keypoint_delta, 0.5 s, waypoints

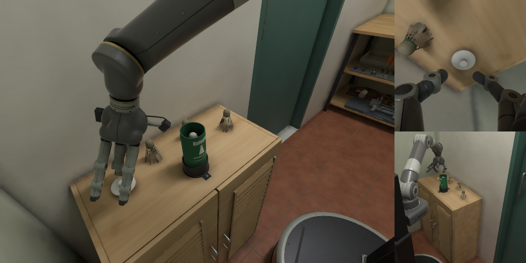R -215 398 369, -26 96 1, -4 0 -100, 45, tips 0 -35 176, 30 124 157, 0 33 178, -30 125 157. Camera 515, -4 65 76, 100 6 0

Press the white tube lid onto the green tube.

R474545489481494496482494505t500500500i500500500m500500499r500500500
